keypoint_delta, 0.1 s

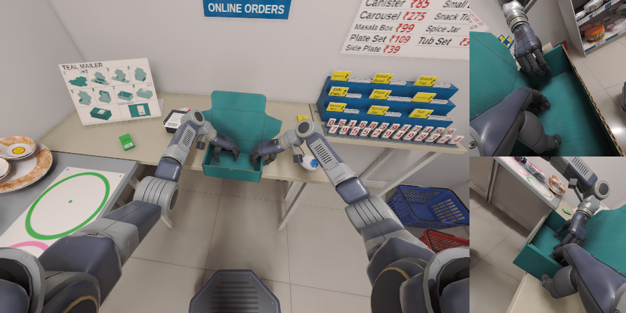R 118 584 449, -10 100 2, -98 -10 16, 18, tips 16 42 121, 21 74 125, 4 75 125, -13 75 121, -27 73 109. L -37 603 490, 2 100 -7, -100 2 -10, 58, tips 15 -9 124, 21 -82 125, 4 -83 125, -13 -83 122, -27 -86 109. Base. Head 0 50. Camera 1470, 0 77 64, 100 0 0

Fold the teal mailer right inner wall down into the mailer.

R506503501484498503514500498t502516493i500483496m501490497r501495499l500499500 L497517499507501495498500494t500497501i500501501m500500501r500500500l499500500 B500500500
